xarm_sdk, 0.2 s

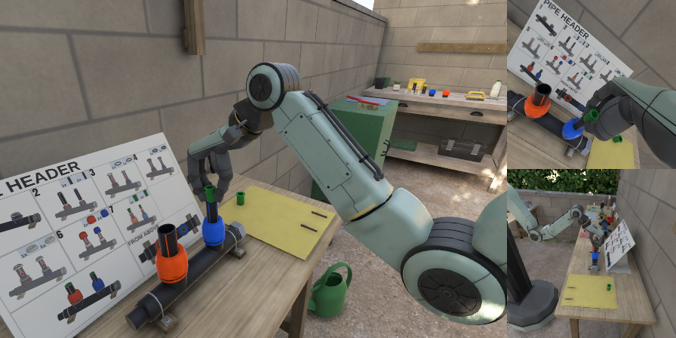R 682 75 187, 1 0 -100, 98 21 1, 6, tips 17 43 148, 32 71 150, 7 65 147, -13 52 67. Base. Camera 287 359 475, 63 -65 -43, -71 -70 2
arm.set_servo_cartesian([681.9, 75.4, 187.4, 179.4, -0.1, 102.1])
arm.set_gripper_position(46)
arm.move_thumb(16.7, 42.6, 147.6)
arm.move_index(31.8, 70.9, 149.9)
arm.move_middle(6.8, 64.9, 147.4)
arm.move_ring(-13.4, 52.2, 67.0)
base.move(0.0, 0.0, 0.0)

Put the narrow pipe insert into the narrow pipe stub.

arm.set_servo_cartesian([681.7, 75.9, 183.3, 180.0, -0.2, 102.0])
arm.set_gripper_position(53)
arm.move_thumb(16.4, 42.6, 147.5)
arm.move_index(32.5, 70.8, 149.8)
arm.move_middle(6.5, 65.4, 147.5)
arm.move_ring(-13.4, 52.3, 67.0)
base.move(-0.1, 0.0, 0.0)
